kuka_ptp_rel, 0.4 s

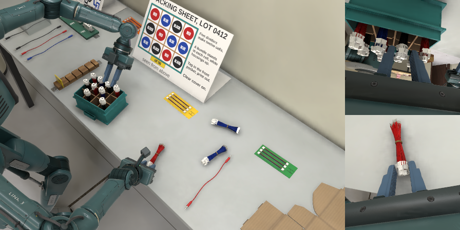R joints 68 49 -105 96 -125 17 19, 512 -139 24, 47 53 -71, 75 -66 0, 24. L joints 74 43 -91 71 122 -93 -115, 438 213 114, -51 -44 -73, 66 -76 0, 29. Torso joints 415. Base. Camera 432 -788 1132, 16 60 -78, 97 -25 0

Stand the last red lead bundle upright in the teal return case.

R: PTP_REL {A1 3.08, A2 2.49, A3 0.52, A4 4.43, A5 2.29, A6 3.03, A7 -0.67}
R: GRIP(13.8)
L: PTP_REL {A1 1.82, A2 1.47, A3 1.06, A4 2.97, A5 0.01, A6 -0.99, A7 2.51}
